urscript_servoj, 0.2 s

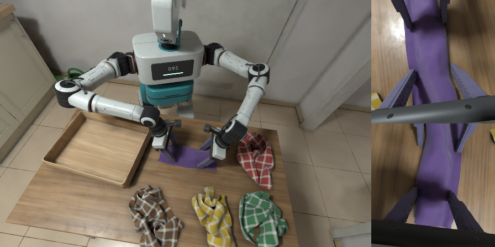R joints 108 38 -105 107 -78 61 1, 471 -65 16, 15 33 -93, 91 -41 0, 71. L joints 106 21 -110 69 -51 75 -73, 523 50 17, -15 -33 -93, -91 41 0, 81. Torso joints 195. Base. Camera 870 -168 800, -56 20 -80, 26 96 6
servoj([1.8831, 0.6570, -1.8343, 1.8649, -1.3603, 1.0663, 0.0163]) # right
rq_move(113) # right
servoj([1.8415, 0.3596, -1.9189, 1.2119, -0.8859, 1.3126, -1.2825]) # left
rq_move(94) # left
set_torso([0.195])
set_base([0.000, 0.000, 0.0000])

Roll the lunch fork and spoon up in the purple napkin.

servoj([1.8777, 0.6528, -1.8342, 1.8476, -1.3524, 1.0742, 0.0015]) # right
rq_move(103) # right
servoj([1.8343, 0.3442, -1.9206, 1.1888, -0.8858, 1.3212, -1.2869]) # left
rq_move(86) # left
set_base([0.000, 0.000, 0.0001])
